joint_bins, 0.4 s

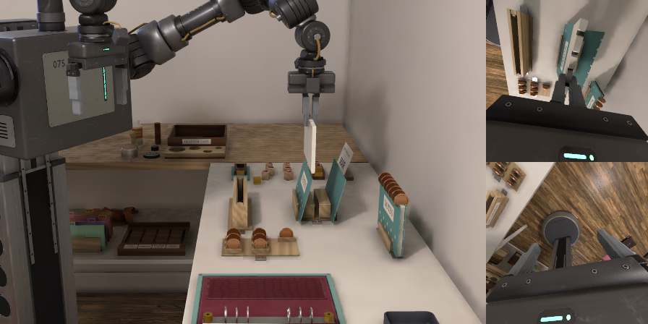R joints 135 28 -90 131 -77 44 -162, 353 -161 342, 0 0 -100, 0 -100 0, 110. L joints 124 29 -127 84 -75 31 -99, 586 316 242, 1 0 -100, 85 52 1, 9. Torso joints 690. Camera 1223 -1036 570, -50 82 -28, 85 52 0

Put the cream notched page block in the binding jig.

128 129 128 128 128 128 127 255 135 137 149 203 137 113 199 0 128
